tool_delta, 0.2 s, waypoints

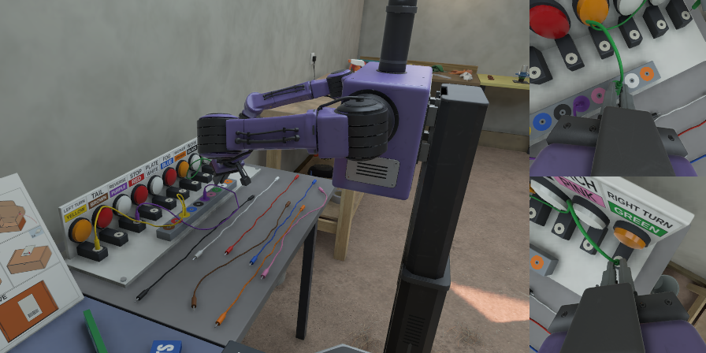R -121 548 1522, -47 87 -13, -27 0 96, 9. L -133 552 1238, -34 78 52, 84 0 55, 10. Base. Camera 634, 2 40 92, 100 -4 0

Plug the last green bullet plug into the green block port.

R499499507500500500491 L495499505500500500490 B500500500
